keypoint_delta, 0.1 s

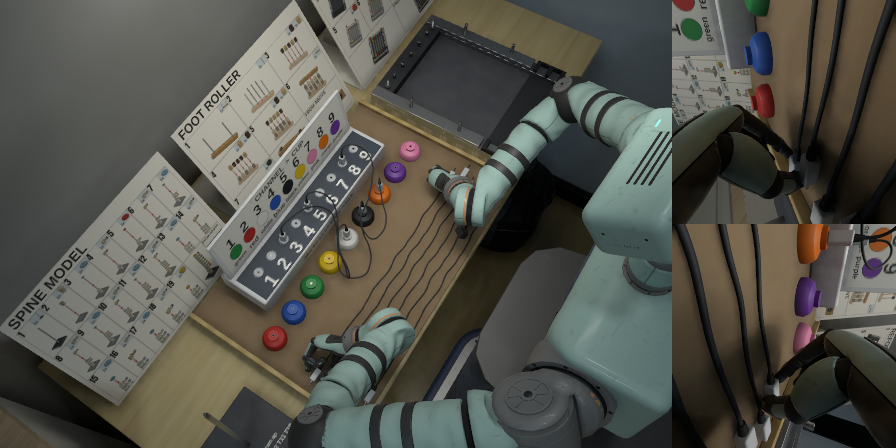R 191 1249 730, 38 71 60, -84 0 54, 9, tips 13 24 104, 13 54 106, 5 36 62. L -107 1249 288, -41 71 -58, 81 0 -58, 9, tips 12 -24 105, 13 -55 105, 5 -36 62. Base. Camera 1273, -5 90 44, 100 5 0

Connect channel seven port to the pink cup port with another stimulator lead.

R501500500496501502506501496t500504500i500494500m500500500 L501501500495501503506501495t500495500i500505500m500500500 B500500500
